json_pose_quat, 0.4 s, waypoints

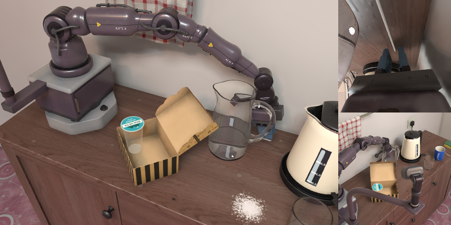R 602 131 832, 26 -2 -97, 7 100 0, 20. Camera 623 -595 1442, -34 70 -63, 90 43 0
{"arm": {"position": [0.602, 0.131, 0.832], "rotation": [0.131, 0.035, 0.991, -0.005], "gripper": 0.020}}

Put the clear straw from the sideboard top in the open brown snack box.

{"arm": {"position": [0.601, 0.132, 0.815], "rotation": [0.125, 0.029, 0.992, -0.004]}}
